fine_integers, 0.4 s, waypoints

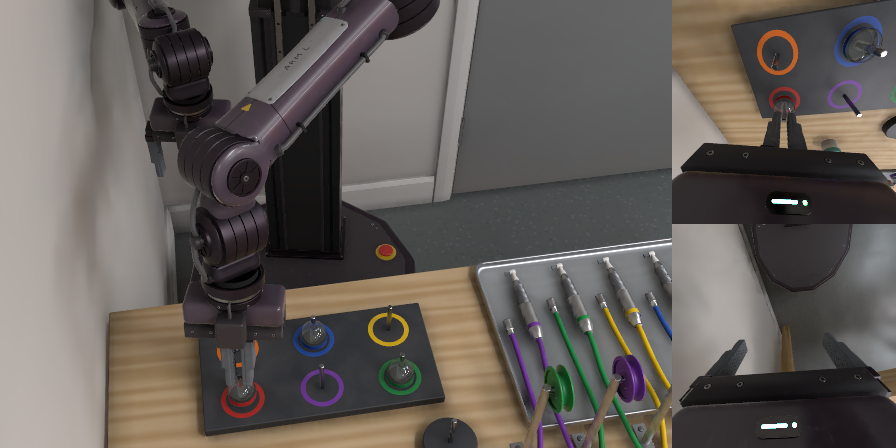R 284 -119 41, 0 0 -100, 0 100 0, 110. L 661 -7 68, 26 0 -97, 0 100 0, 9. Camera 1213 136 947, -67 -3 -74, -5 100 0
28357,-11896,4056,2,-31392,8,11000,66099,-728,6790,-55,28834,39,893

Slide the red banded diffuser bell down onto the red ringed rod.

28370,-11877,4059,1,-31402,19,11000,66108,-669,5877,-39,28801,18,681
